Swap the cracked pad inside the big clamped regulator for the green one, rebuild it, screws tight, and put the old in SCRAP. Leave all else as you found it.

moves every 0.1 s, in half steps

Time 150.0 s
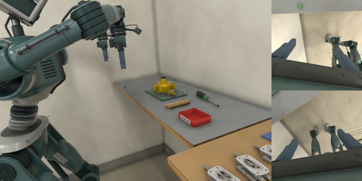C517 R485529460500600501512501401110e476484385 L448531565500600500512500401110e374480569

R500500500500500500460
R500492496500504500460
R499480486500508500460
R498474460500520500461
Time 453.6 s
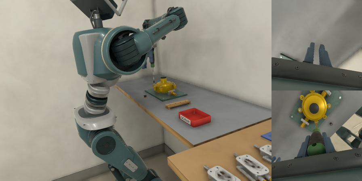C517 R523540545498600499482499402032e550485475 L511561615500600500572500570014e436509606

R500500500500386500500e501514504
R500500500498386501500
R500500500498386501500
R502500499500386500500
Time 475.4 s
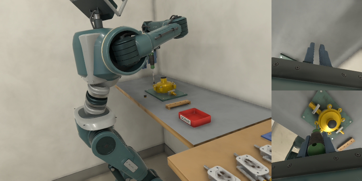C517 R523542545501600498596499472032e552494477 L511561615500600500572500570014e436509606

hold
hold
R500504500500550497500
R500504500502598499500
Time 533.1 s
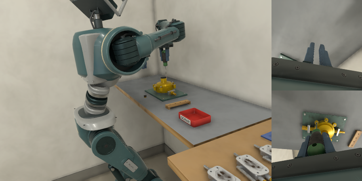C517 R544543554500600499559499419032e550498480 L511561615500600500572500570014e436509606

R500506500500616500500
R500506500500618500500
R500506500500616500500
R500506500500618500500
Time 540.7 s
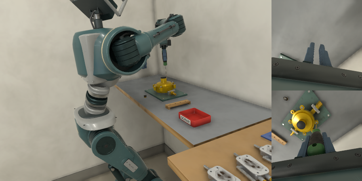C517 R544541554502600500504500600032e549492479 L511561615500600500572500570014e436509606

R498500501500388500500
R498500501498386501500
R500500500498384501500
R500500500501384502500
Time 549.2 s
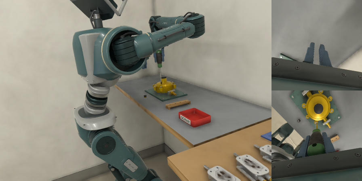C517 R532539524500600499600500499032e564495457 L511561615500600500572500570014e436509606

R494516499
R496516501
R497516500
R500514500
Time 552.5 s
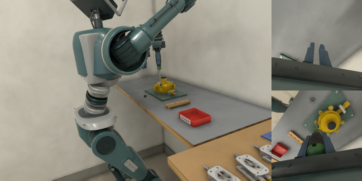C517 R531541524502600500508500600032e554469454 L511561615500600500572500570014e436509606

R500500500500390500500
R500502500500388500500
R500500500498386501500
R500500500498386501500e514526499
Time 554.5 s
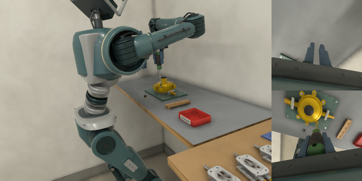C517 R531541524500600499586499449032e564495457 L511561615500600500572500570014e436509606

R500508500498432501500
R501514502
R500510500
R500506500500500500500
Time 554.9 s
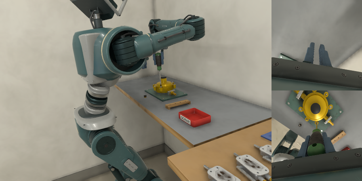C517 R531542524500600498597499476032e564497458 L511561615500600500572500570014e436509606

hold
hold
R500506500500548500500
R500506500502596499500
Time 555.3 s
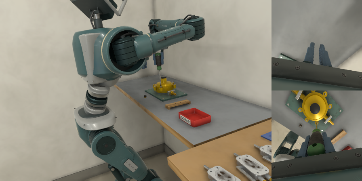C517 R531542524500600498593499464032e564497458 L511561615500600500572500570014e436509606

R500506500502614499500e499484493
R500506500500616500500
R500506500500618500500
R500506500500618500500
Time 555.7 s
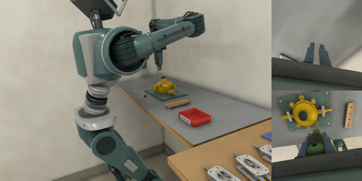C517 R531542524499600499535499406032e564494457 L511561615500600500572500570014e436510606

R500506500502616499500
R500506500502616499500e498480491
R500506500500616500500
R500506500501618502500
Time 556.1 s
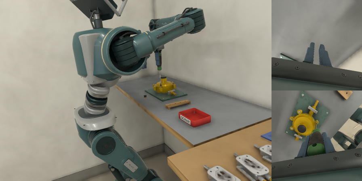C517 R531542524499600500452499412032e563490456 L511561615500600500572500570014e436510606

R500506500502618499500
R500506500502618499500
R500506500500616500500e493474495
R500506500501618502500
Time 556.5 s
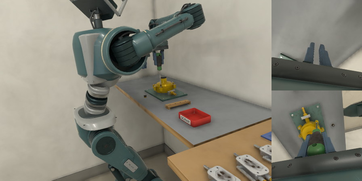C517 R531542524500600501402500479032e562485455 L511561615500600500572500570014e436509606

R500506500502616499500
R498506501502616499500
R501506502502618499500
R501506502503618500500
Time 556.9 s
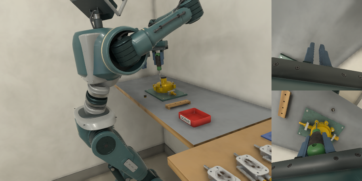C517 R531542524501600501420500559032e560479454 L511561615500600500572500570014e436509606

R501506502503618500500e484470500
R500506500502616499500
R498506501502616499500
R501504502502610499500
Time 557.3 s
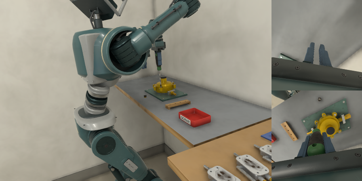C517 R531542524502600500492500600032e556473454 L511561615500600500572500570014e436509606

R501498502500570500500
R501492502500518500500
R500490500500460500500
R500494500501412502500
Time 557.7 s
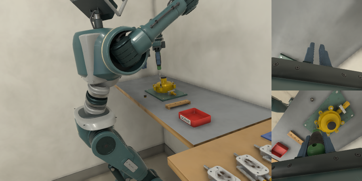C517 R531541524502600500509500600032e555471454 L511561615500600500572500570014e436509606

R500500500501390502500
R500500500500386500500
R500500500500386500500e513524500
R500500500500386500500
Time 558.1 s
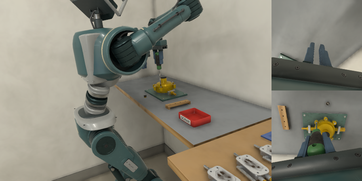C517 R531541524501600501431499573032e559478454 L511561615500600500572500570014e436509606

R500500500500386500500
R500500500498386501500
R500500500498388501500
R500500500500386500500
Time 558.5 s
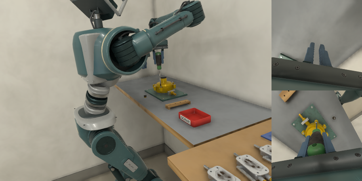C517 R531541524499600501400499497032e562484454 L511561615500600500572500570014e436509606

R500500500500386500500
R500500500500384500500e504516505
R500500500498384501500
R499500498500386500500
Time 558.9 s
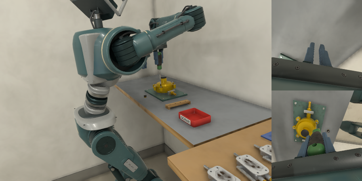C517 R531541524499600500437499422032e563488455 L511561615500600500572500570014e436509606

R499500498500386500500
R500500500498386501500
R500500500498384501500
R500500500500386500500
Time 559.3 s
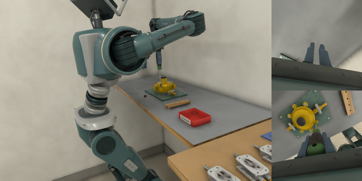C517 R531541524498600499518499402032e564493456 L511561615500600500572500570014e436509606

R500500500500386500500
R500498500500386500500e499508506
R500500500497384500500
R500500500499392498500
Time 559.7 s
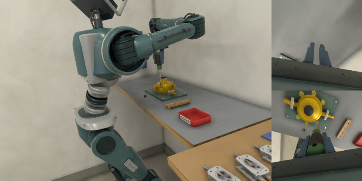C517 R531541524500600498586499449032e564496458 L511561615500600500572500570014e436509606

R500508500500432500500
R500514500
R500512500
R500506500500500500500
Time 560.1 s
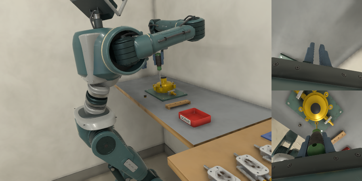C517 R531542524501600499597499477032e564498458 L511561615500600500572500570014e436509606

hold
hold
R500506500500548500500
R500506500500596500500
R500506500500616500500
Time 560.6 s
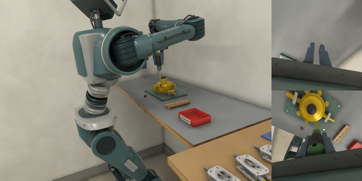C517 R531542524500600499584499446032e564497458 L511561615500600500572500570014e436509606

R500506500500618500500
R500506500500618500500e499482493
R500506500500616500500
R500506500502616499500
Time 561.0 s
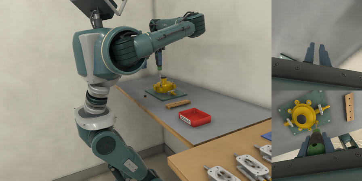C517 R531542524499600499525499403032e564494457 L511561615500600500572500570014e436509606

R500506500502616499500
R500506500500618500500
R500506500500618500500
R500506500502616499500
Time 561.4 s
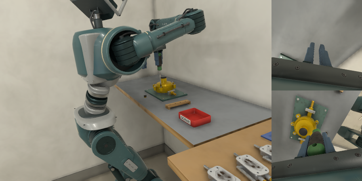C517 R531542524499600500434499425032e564490456 L511561615500600500572500570014e436509606

R500506500502616499500e495476494
R500506500503616500500
R500506500500616500500
R501506502500616500500
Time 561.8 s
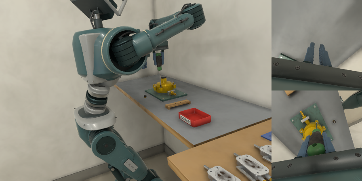C517 R531542524500600501400500500032e562485455 L511561615500600500572500570014e436509606

R500506500502618499500
R500506500502618499500
R500506500502618499500e487470500
R501506502500616500500
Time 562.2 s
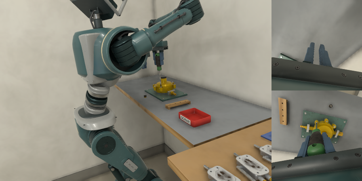C517 R531542524501600501434500576032e560480454 L511561615500600500572500570014e436509606

R501506502502616499500
R500506500502618499500
R500504500502610499500
R500498500502570499500
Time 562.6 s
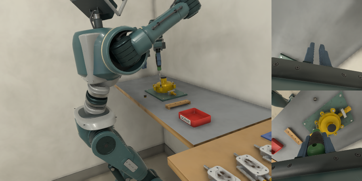C517 R531542524502600500512500599032e557474454 L511561615500600500572500570014e436509606

R501492502500520500500
R501490502500458500500
R500494500500410500500
R500500500500390500500e513524497
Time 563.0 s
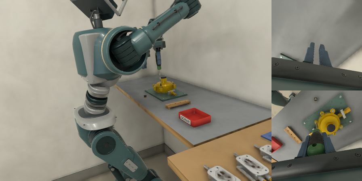C517 R531541524502600500499500600032e558475454 L511561615500600500572500570014e436509606

R500500500498386501500
R498500501498386501500
R498500501500386500500
R500500500500386500500
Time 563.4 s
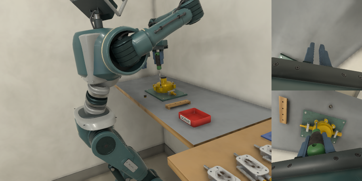C517 R531541524501600501418500557032e561482454 L511561615500600500572500570014e436509606

R500500500498386501500
R500500500498386501500
R500500500500384500500e507520502
R499500498500384500500
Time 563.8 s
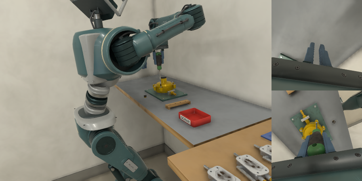C517 R531541524500600501401500486032e563487455 L511561615500600500572500570014e436509606

R499500498498386501500
R500500500498386501500
R500500500498386501500
R500500500500386500500
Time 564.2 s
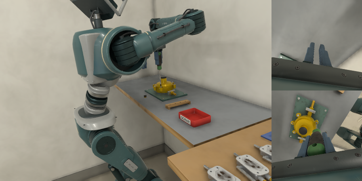C517 R531541524499600500455499411032e564492456 L511561615500600500572500570014e436509606

R500500500500386500500e501512504
R500500500498386501500
R500498500498384501500
R500498500498384501500
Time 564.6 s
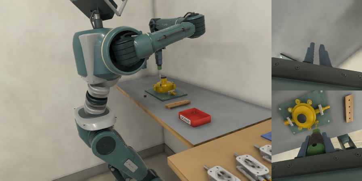C517 R531541524499600499528499404032e564495457 L511561615500600500572500570014e436509606

R499500498500386500500
R500500500500386500500
R500502500500392500500
R500508500498434501500
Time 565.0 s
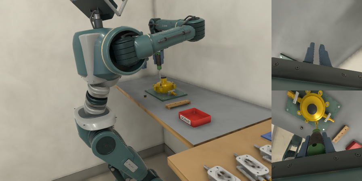C517 R531541524500600499594499467032e564499458 L511561615500600500572500570014e436509606

R500512500500476500500
R500510500
hold
hold
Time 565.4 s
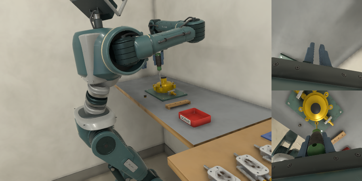C517 R531542524501600499597499477032e564500458 L511561615500600500572500570014e436509606

R500506500500548500500
R500506500500596500500e501488494
R500506500500616500500
R500506500500618500500
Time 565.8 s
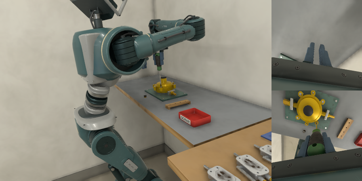C517 R531542524500600499571499430032e564497458 L511561615500600500572500570014e436509606

R500506500500618500500
R500506500500616500500
R500506500500616500500
R500506500500616500500e499484493
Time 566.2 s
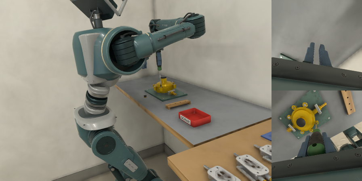C517 R531543524499600499493499400032e564495457 L511561615500600500572500570014e436509606

R500506500502616499500
R500506500502616499500
R500506500500618500500
R500506500501618502500
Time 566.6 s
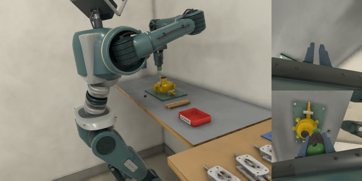C517 R531543524499600500420500440032e564491456 L511561615500600500572500570014e436509606

R500506500502618499500e495476494
R500506500502618499500
R500506500502616499500
R501506502503616500500
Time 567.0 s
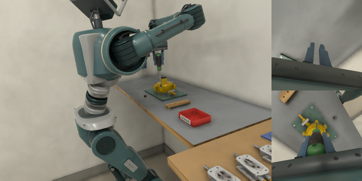C517 R531543524500600501402500521032e562486455 L511561615500600500572500570014e436509606

R501506502501616502500
R501506502500618500500
R498506501502616499500e487470500
R500506500502616499500
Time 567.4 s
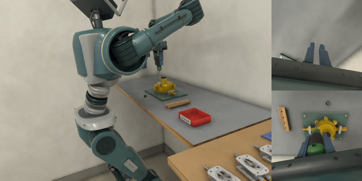C517 R531543524501600501452500588032e560481455 L511561615500600500572500570014e436509606

R500506500502618499500
R501506502502610499500
R501498502500570500500
R501492502500518500500
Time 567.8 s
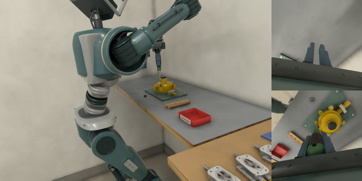C517 R531543524501600500521500598032e558476455 L511561615500600500572500570014e436509606

R500490500500458500500
R500494500500412500500
R500500500500390500500
R500500500500386500500
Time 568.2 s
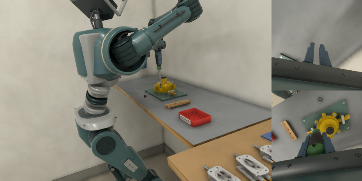C517 R531541524501600501468500595032e560479454 L511561615500600500572500570014e436509606

R500500500500386500500
R500500500498386501500e510522500
R498500501498386501500
R500500500500386500500
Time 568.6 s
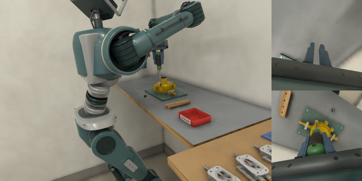C517 R531541524500600501408500539032e562485455 L511561615500600500572500570014e436509606

R500500500500384500500
R500500500498386501500
R500500500498384501500
R500500500498384501500
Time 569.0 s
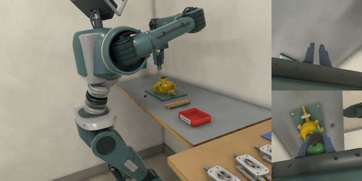C517 R531541524499600501411500455032e564490455 L511561615500600500572500570014e436509606

R500500500500386500500
R497500500498386501500e501512504
R499500498498386501500
R500498500500386500500
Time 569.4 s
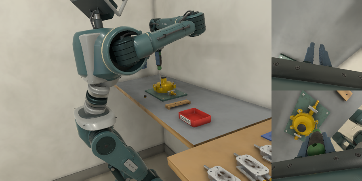C517 R531541524499600500475499403032e564494456 L511561615500600500572500570014e436510606

R500500500500386500500
R500500500498384501500
R500500500498384501500
R500500500500386500500
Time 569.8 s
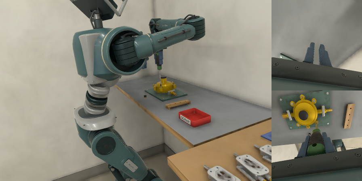C517 R531541524499600499557500418032e564498457 L511561615500600500572500570014e436509606

R499500498500386500500
R500500500498392501500
R500508500500432500500
R500514500500476500500
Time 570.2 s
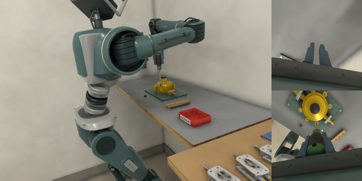C517 R531542524500600498596500472032e565500458 L511561615500600500572500570014e436509606

R502510499
R500506500
hold
hold
R500506500500548500500e500492497
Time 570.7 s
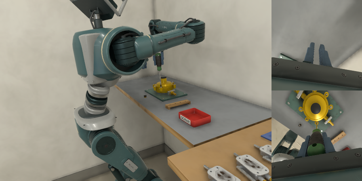C517 R531543524500600499597499477032e565501458 L511561615500600500572500570014e436509606

R500506500500596500500
R500506500500616500500
R500506500500618500500
R500506500500618500500
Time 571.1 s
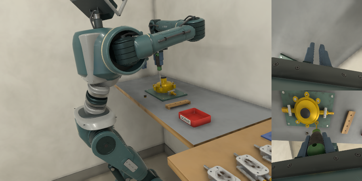C517 R531543524500600499563499422032e564498458 L511561615500600500572500570014e436509606

R500506500500616500500
R500506500500616500500
R500506500500616500500
R499506498502616499500e500480490
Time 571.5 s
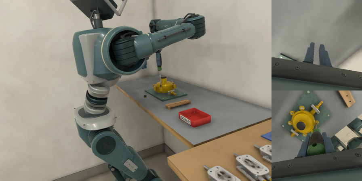C517 R531543524499600499472499404032e564496457 L511561615500600500572500570014e436509606

R499506498502618499500
R500506500500618500500
R501506502501616502500
R500506500501618502500
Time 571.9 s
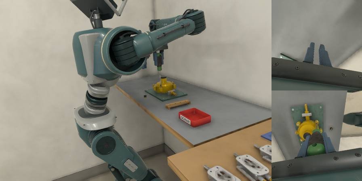C517 R531543524499600501409500458032e564491455 L511561615500600500572500570014e436509606

R500506500502618499500
R498506501502618499500
R501506502500618500500
R501506502503618500500e493478498
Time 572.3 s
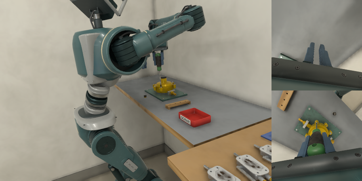C517 R531543524501600501409500541032e563487455 L511561615500600500572500570014e436509606

R500506500503618500500
R500506500502618499500
R501506502502616499500
R501506502502616499500e487472500
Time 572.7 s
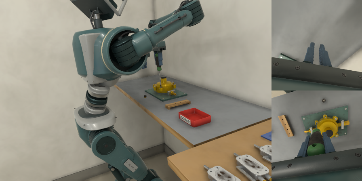C517 R531543524501600500472500596032e561482455 L511561615500600500572500570014e436509606

R501504502502608499500
R501498502502570499500
R501492502500520500500
R501490502500458500500
